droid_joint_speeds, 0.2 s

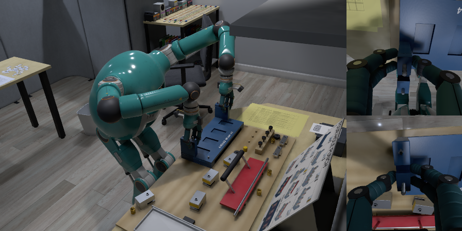R joints 121 76 -81 107 105 -89 -32, 496 -219 103, -1 -1 -100, 0 100 -1, 17, tips 0 -19 146, 12 16 148, -12 16 148. L joints 139 58 -101 102 -66 76 -24, 498 98 102, 0 0 -100, -1 -100 0, 18, tips 0 18 146, 12 -17 146, -12 -18 146. Torso joints 373. Base. Camera 1028 -1084 852, -50 70 -52, 84 54 -7

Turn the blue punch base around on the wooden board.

[0.00, 0.00, 0.00, 0.00, 0.00, 0.00, 0.00, 1.00, 0.000, 0.159, -0.091, 0.000, -0.129, -0.061, 0.000, -0.130, -0.061, 0.00, 0.00, 0.00, 0.00, 0.00, 0.00, 0.00, 0.87, 0.000, -0.007, -0.003, 0.000, -0.002, 0.001, 0.000, -0.001, 0.001, 0.000, 0.000, 0.000, 0.00]
